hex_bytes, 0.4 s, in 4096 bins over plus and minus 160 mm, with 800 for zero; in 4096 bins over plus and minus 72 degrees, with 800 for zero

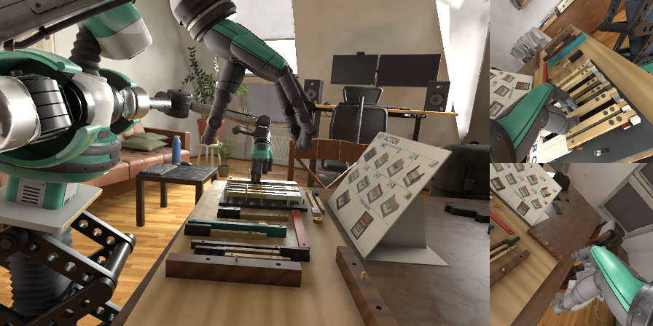R 16 48 409, 1 100 1, 99 -1 12, 96, tips 15 -12 123, 21 106 124, 4 106 125, -13 107 122, -28 104 102. L 56 289 1124, -1 100 -4, 2 4 100, 8, tips 16 -35 124, 24 -58 126, 7 -59 125, -10 -43 56, -22 -42 51. Base. Camera 352, 1 20 98, 100 -5 0

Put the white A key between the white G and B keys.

800800800800800800000800800800800800800800800800800800800800800800800800800800800800E2A7ED88582680C7AC8148077C2813800800800800800800800800800
